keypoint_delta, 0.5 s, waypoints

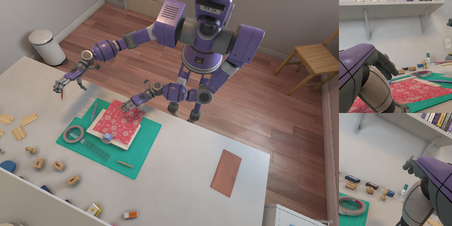R -492 809 554, -15 72 -68, -42 -67 -61, 96, tips 15 -36 106, 21 129 107, 4 130 108, -12 131 104. L -206 892 523, -75 61 -27, 32 69 65, 58, tips 15 -10 124, 21 -83 125, 4 -83 125, -13 -83 122. Camera 944, 6 88 48, 100 -7 0

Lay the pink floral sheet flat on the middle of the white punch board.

R500500500t500500500i500500500r500500500 L482483473528516537521551524t500500500i500500500m500500500r500500500
